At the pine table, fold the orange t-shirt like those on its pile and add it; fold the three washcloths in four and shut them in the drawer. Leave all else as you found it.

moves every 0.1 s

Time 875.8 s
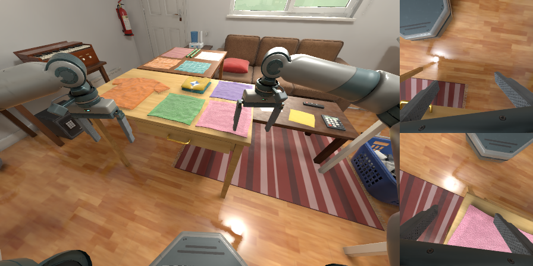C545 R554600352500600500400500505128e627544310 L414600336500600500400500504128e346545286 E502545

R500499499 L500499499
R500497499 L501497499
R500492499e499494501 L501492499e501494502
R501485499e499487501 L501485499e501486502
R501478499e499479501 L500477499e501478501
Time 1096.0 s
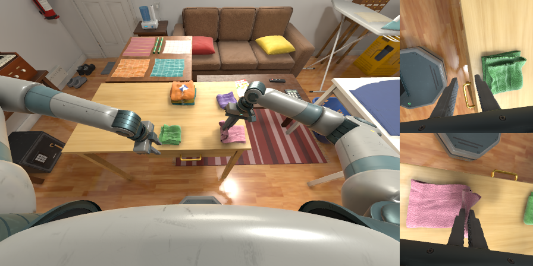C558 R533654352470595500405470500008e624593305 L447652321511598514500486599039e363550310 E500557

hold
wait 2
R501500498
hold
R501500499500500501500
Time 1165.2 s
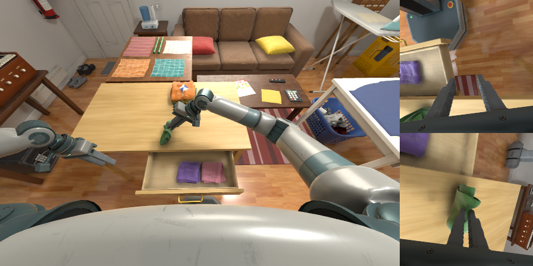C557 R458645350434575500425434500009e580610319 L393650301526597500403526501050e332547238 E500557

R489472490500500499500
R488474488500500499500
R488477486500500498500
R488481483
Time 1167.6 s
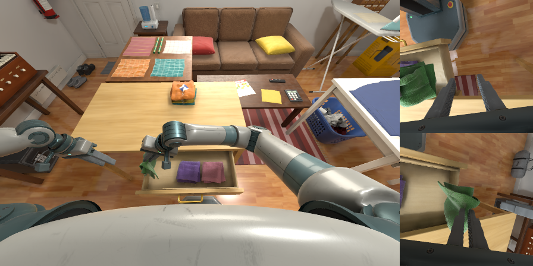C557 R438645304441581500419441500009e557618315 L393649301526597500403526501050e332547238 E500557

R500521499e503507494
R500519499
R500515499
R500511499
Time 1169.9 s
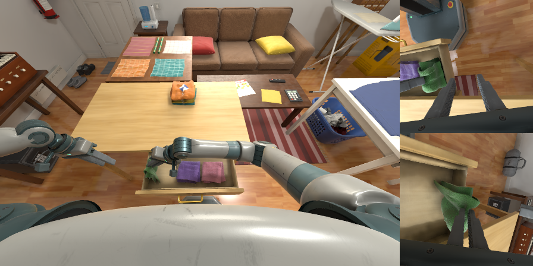C557 R436665304431573500427431501009e566630303 L393649301526597500403526501050e332547238 E500557

R511509499e515502495
R514506499500500502500e517499497
R517505499
R518504500
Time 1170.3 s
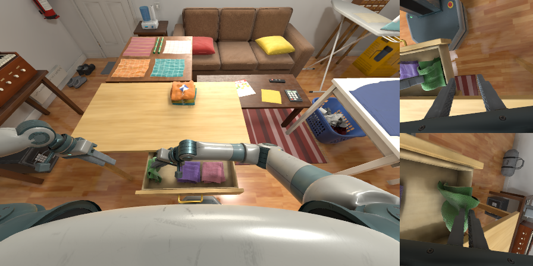C557 R439668304430571500429430500009e572630301 L393650301526597500403526501050e332548238 E500557

R518504500500500501500
R518505499
R517505499
R517506499
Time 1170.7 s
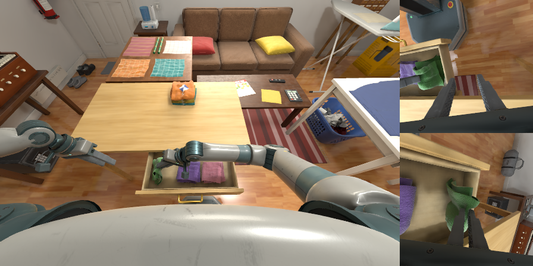C557 R446670304429571500429429500009e578630300 L393650301526597500403526501050e332548238 E500557

R516506499
R516506499
R514506499
R511504499
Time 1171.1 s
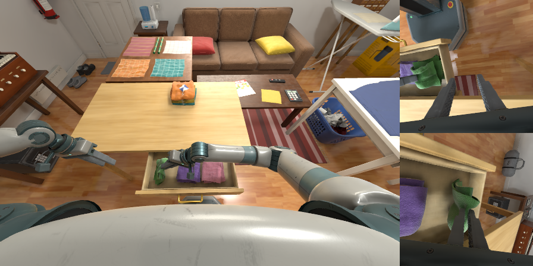C557 R451672304429571500429429500009e583630298 L393650301526597500403526501050e332548238 E500557

R508503499
hold
hold
hold
R503501500
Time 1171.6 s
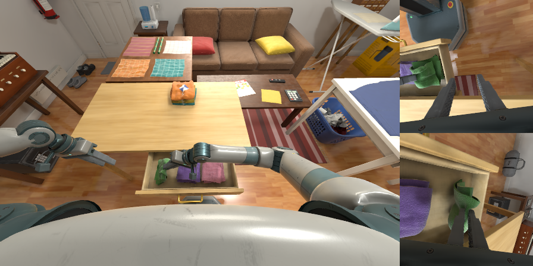C557 R453673304429571500429429500009e585630297 L393650301526597500403526501050e332548238 E500557

R504503500
R506506499
R508508499
R509510499
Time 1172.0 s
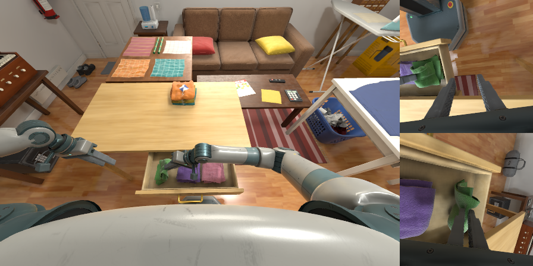C557 R454675304429571500429429500009e587631296 L393650301526597500403526501050e332548238 E500557

R509512500e508499499
R508512499
R507512500
R506512500
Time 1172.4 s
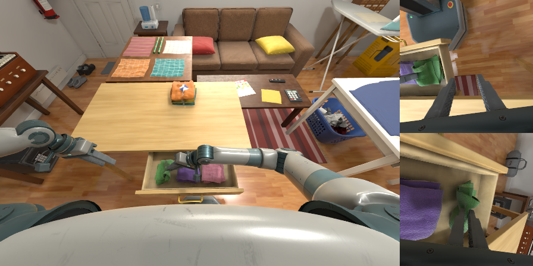C557 R457679305429571500429429500009e589630295 L393649301526597500403526501050e332548238 E500557

R504512500
R503512499
R502512499500500499500
R502512500
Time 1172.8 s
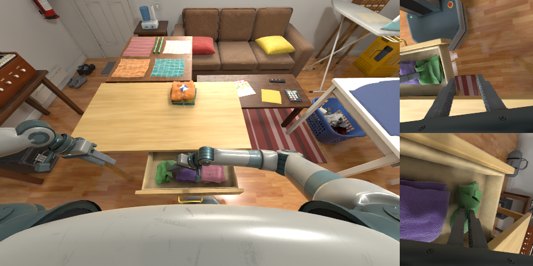C557 R458684305429571500429429501009e590631294 L393649301526597500403526501050e332547238 E500557

R502512500
R502511500
R502510500500500499500
R501507499
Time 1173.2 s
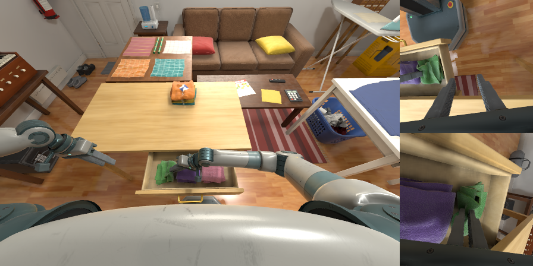C557 R459688305430571500429430500009e589632293 L393649301526597500403526501050e332547238 E500557

R501504499
R501502499
hold
hold
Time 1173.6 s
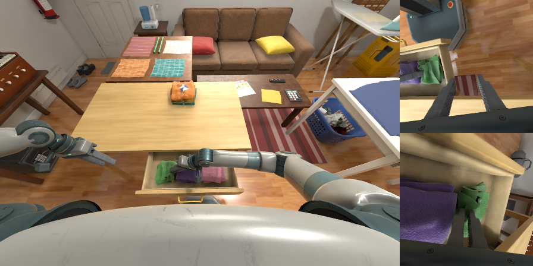C557 R459689305430572500428430500009e589632293 L393649301526597500403526501050e332547238 E500557

hold
R499495499
R498490499
R495481499
R492474499e493495510
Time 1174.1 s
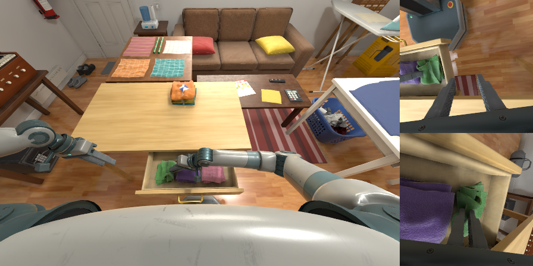C557 R458687305430572500428430500009e588632294 L393649301526597500403526501050e332548238 E500557

R490467499e491494512
R488464499e488493514
R487462498e486494514
R486463498e484493514
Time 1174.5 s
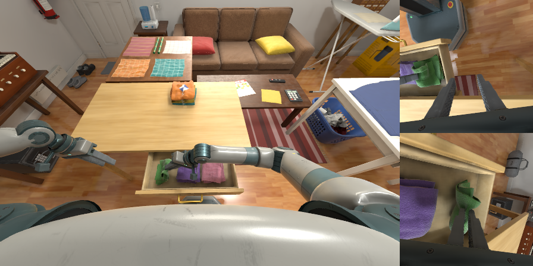C557 R454675305431572500428431501009e585630298 L393650301526597500403526501050e332548238 E500557

R486464498e483493515
R485464498e481493515
R485464499e480492516
R483464499e477491516
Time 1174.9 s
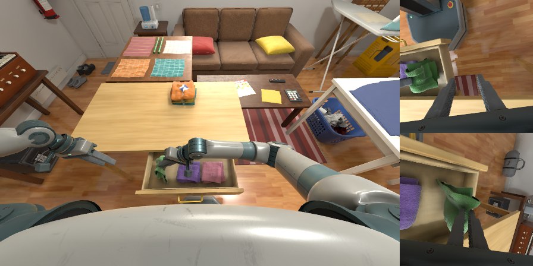C557 R449663304430572500428430500009e579628303 L393650301526597500403526501050e332548238 E500557

R482465499e475491516
R480466499e472491516
R479470499e471491514
R477474499e470492512
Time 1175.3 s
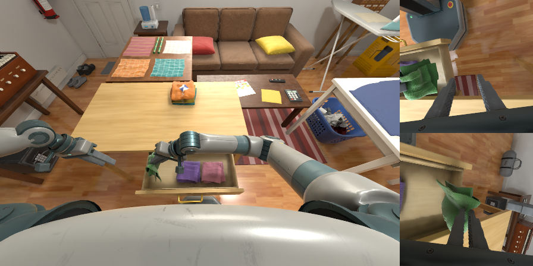C557 R443653304430572500428430500009e570625308 L393649301526597500403526501050e332547238 E500557

R474480498e469493509
R471484499e467495507
R468487499501501501500e465495505
R467489499
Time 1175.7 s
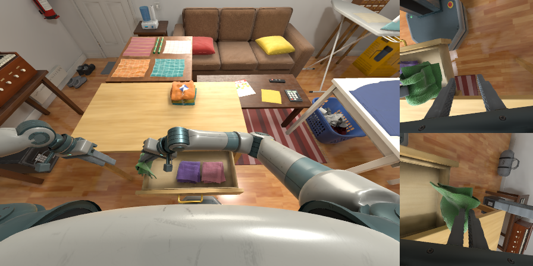C557 R432646304430572500428430501009e559623311 L393650301526597500403526501050e332548238 E500557

R469492499501500502500
R473494499
R479498499500500502500
R485503499
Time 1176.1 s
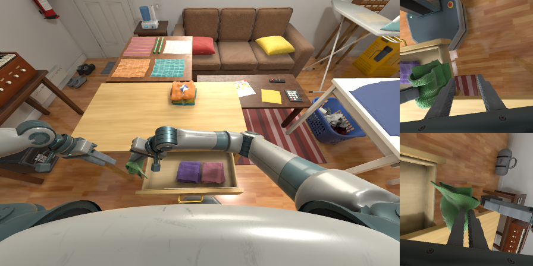C557 R422645304429571500429429500009e550622311 L393650301526597500403526501050e332548238 E500557

R488509499
R491513499500500501500
R494515499
R497516499500500502500
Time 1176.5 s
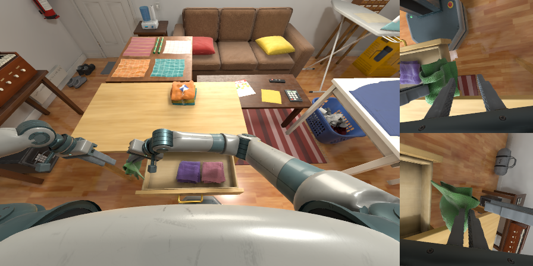C557 R418649304429570500430429500009e548624309 L393650301526597500403526501050e332548238 E500557

R501515499
R507514499
R513512500
R519512500500500501500e520505498
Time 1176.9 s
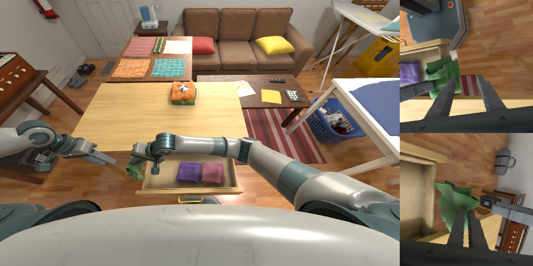C557 R419654304428569500431428500009e551627306 L393650301526597500403526501050e332548238 E500557

R522512500e524505498
R523512500500500501500e525505497
R522512499500500501500e524504495
R522512499500500501500
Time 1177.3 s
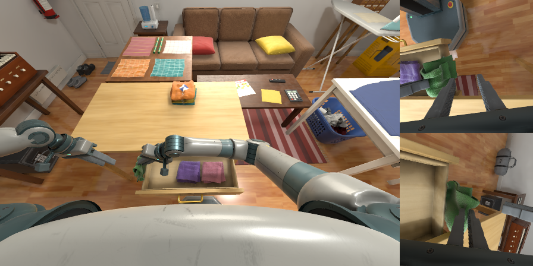C557 R426657305427568500432427500009e559628305 L393649301526597500403526501050e332547238 E500557

R523513499500500501500 L501499499
R524513500
R523512500500500501500
R521511500
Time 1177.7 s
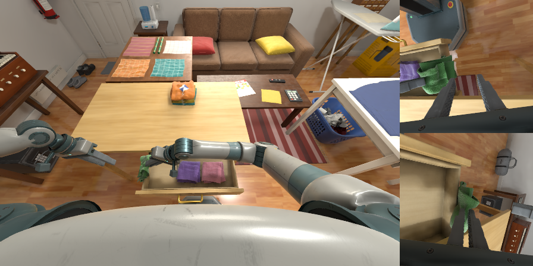C557 R434663305426567500433426500009e568630302 L393650301526597500403526501050e332548238 E500557

R516508499500500501500
R512506499
R507502499
hold
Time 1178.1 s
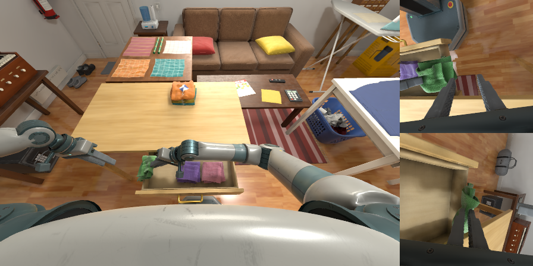C557 R439666305426567500433426500009e573631301 L393650301526597500403526501050e332548238 E500557

hold
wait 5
R503502499
R506504499
R512508500
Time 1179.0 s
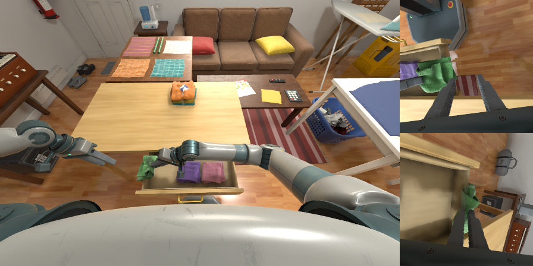C557 R440666305426567500433426500009e574631300 L393650301526597500403526501050e332548238 E500557

R516511500
R519515499
R520517499e519500495
R519517499e518499496
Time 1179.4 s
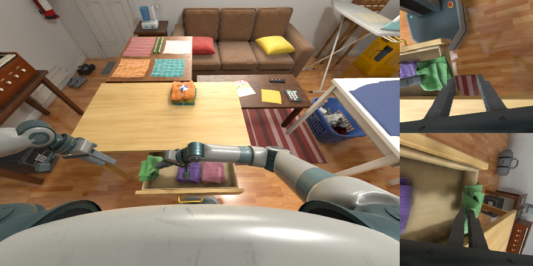C557 R445671305426567500433426500008e580631298 L393650301526597500403526501050e332548238 E500557

R518516500
R516515499
R514515500
R512514499
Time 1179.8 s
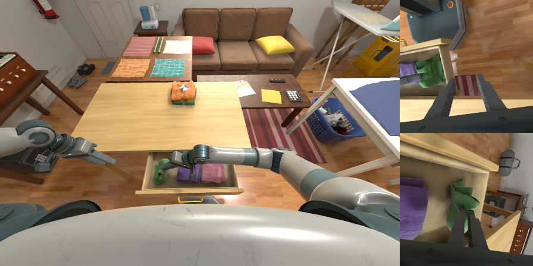C557 R451677305426567500433426500008e585631296 L393649301526597500403526501050e332548238 E500557

R511514499
R511513499500500499500
R510513499
R509512499500500499500
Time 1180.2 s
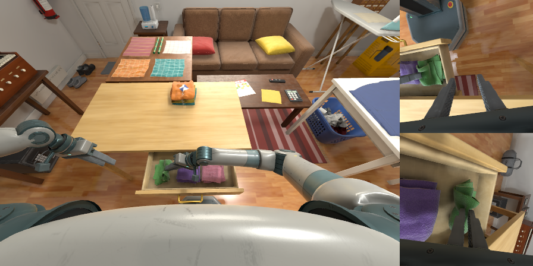C557 R454682305426567500433426500008e588631295 L393649301526597500403526501050e332548238 E500557

R509512499500500499500
R508511500500500499500
R508510500500500498500
R508510500500500498500
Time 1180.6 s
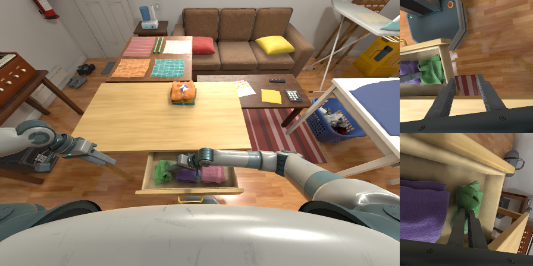C557 R457686305427568500432427500008e590632293 L393650301526597500403526501050e332548238 E500557

R507509499500500497500
R506508499
R504505499
R503503500
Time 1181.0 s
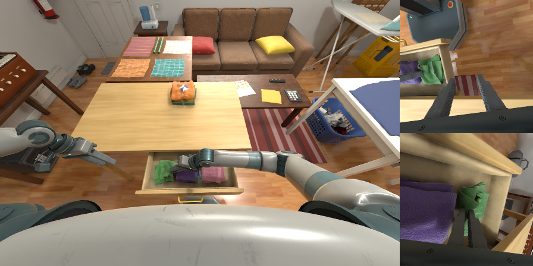C557 R459689305429570500430429500008e590632293 L393650301526597500403526501050e332548238 E500557

hold
hold
hold
R499497499500500499505
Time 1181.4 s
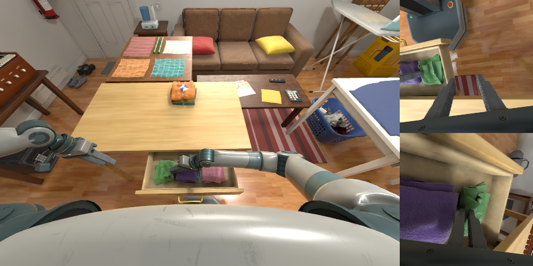C557 R459689305429570500430429500008e590632293 L393650301526597500403526501050e332548238 E500557

R498496499500500500516
R496494499
R497495499
R498496499
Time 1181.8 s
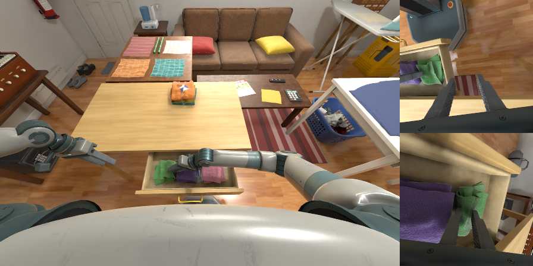C557 R458688305429570500430429500024e589632293 L393650301526597500403526501050e332548238 E500557

R500497500
R506494500e504496504
R512491499e511493504
R519487499
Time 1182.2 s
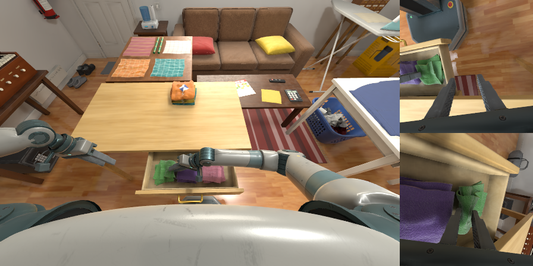C557 R460686305429570500430429500024e591631294 L393649301526597500403526501050e332548238 E500557

R521485499
R522485499
R519486499
R513491499
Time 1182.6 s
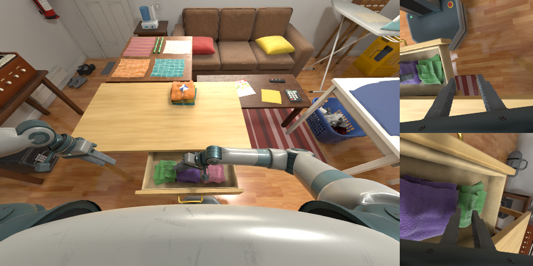C557 R467681305429570500430429500024e598628294 L393649301526597500403526501050e331548238 E500557

R506495499500500500500
hold
hold
hold
R494497497500500498500
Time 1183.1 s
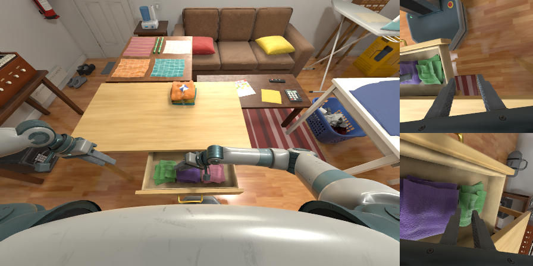C557 R467681305429571500429429501024e599627294 L393649301526597500403526501050e332548238 E500557

R486495496500500496500
R479493494501500495500
R475494493501500494500
R473496492500500492500e460505513
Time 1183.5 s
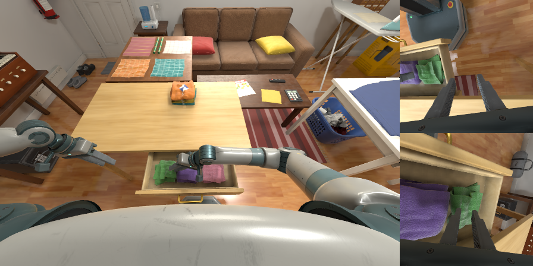C557 R460679303434575500425434500024e591629296 L393650301526597500403526501050e332548238 E500557

R472498492500500491500e456503514
R473500492500500491500e454502513
R474503491500500491500e455503510
R476506492500500491500e456502508
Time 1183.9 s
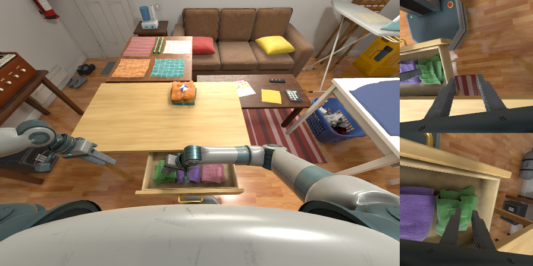C557 R451680300442582500418442500024e576630300 L393650301526597500403526501050e332548238 E500557

R479509493501500491500e458501506
R482512495501500491500
R485514495500500491500
R489515496500500492500
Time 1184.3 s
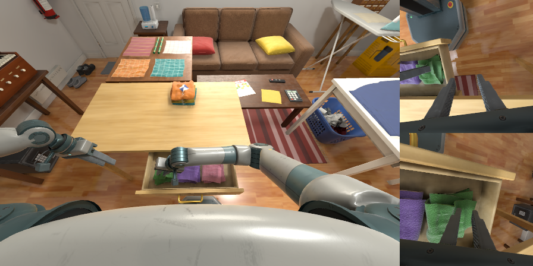C557 R445684299450587500413450500024e563631302 L393650301526597500403526501050e332548238 E500557

R492514497500500492500
R496514498500500493500
R498512499500500494500
R499508499
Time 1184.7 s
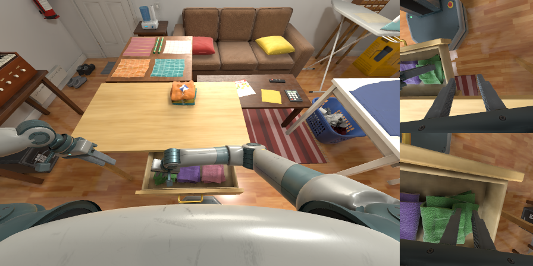C557 R443689298459591500409459500024e556631302 L393650301526597500403526501050e332548238 E500557

R500504499
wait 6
R500500499
hold
hold
hold
R500501500
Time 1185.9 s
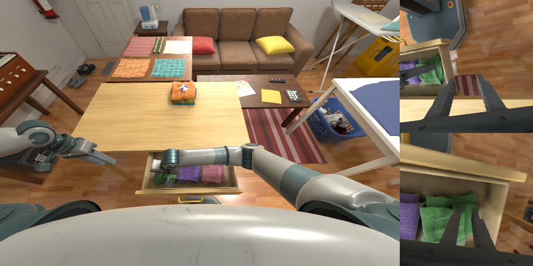C557 R442690298459591500409459500024e554631302 L393650301526597500403526501050e332548238 E500557

R499502499
R498502498
R497501497
R495500496
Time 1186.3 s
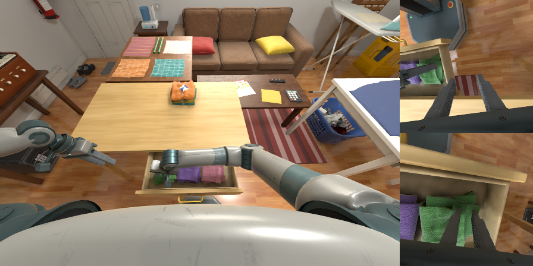C557 R441691298459591500409459500024e554631301 L393650301526597500403526501050e332548238 E500557

R494500495
R493500495
R493500494
R493500494
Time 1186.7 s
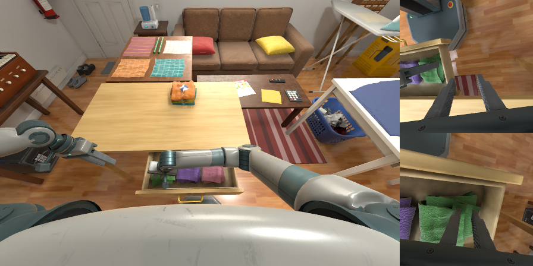C557 R439691297459591500409459500024e551632301 L393650301526597500403526501050e332548238 E500557

R493500494
R494500494
R495500495
hold
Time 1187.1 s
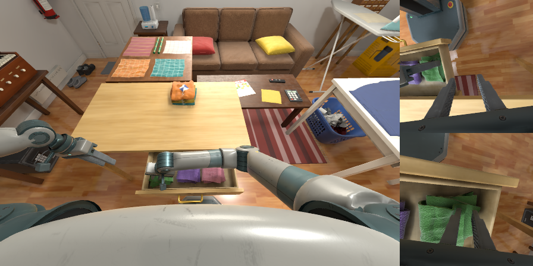C557 R437691295459591500409459500024e549632300 L393650301526597500403526501050e332548238 E500557

hold
hold
R501494499500500498500e494495505
R501489499500500496503e490492508
R500485499500500495503e486490509
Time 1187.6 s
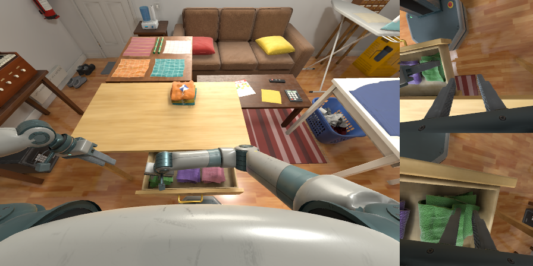C557 R436690295460592500408460500025e547631301 L393650301526597500403526501050e332548238 E500557

R501484499500500494500e485491509
R504486500500500494500e488492508
R508489500500500494503e491493507
R511491501501500494500e493492507
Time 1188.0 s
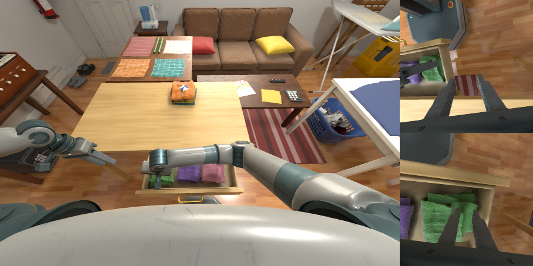C557 R437685295467594500406467500028e544628303 L393649301526597500403526501050e332548238 E500557

R513492501501500493500
R514494501500500491500
R514497501500500490505
R513500502500500490500
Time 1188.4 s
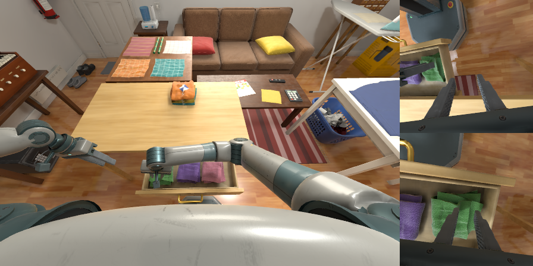C557 R442683295477597500403477500035e541626306 L393650301526597500403526501050e332548238 E500557

R512504501500500490500
R510508500500500490500
R509511500500500490500
R507514500500500491500
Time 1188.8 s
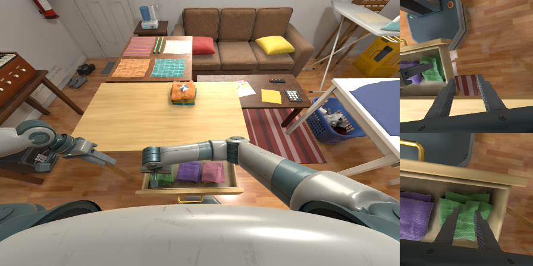C557 R445685296487599500401487500035e537624306 L393650301526597500403526501050e332548238 E500557

R505516500500500491500
R504517500500500492500
R503515500500500494500
R502510500501500496500
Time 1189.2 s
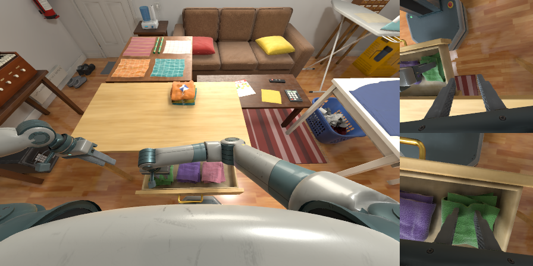C557 R447691296498600500400498500035e532624304 L393650301526597500403526501050e332548238 E500557

hold
hold
R501500499500500500500
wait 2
R501501499500500503500
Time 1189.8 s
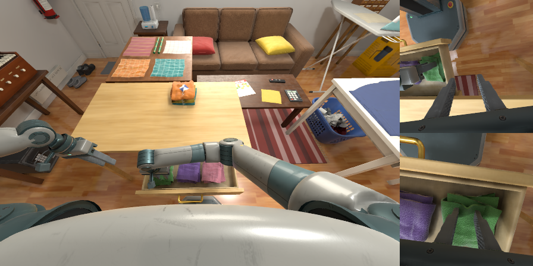C557 R447693296500600500400500500035e531624304 L393650301526597500403526501050e332548238 E500557

R500501499500500505504
hold
R501500499500500502504
hold
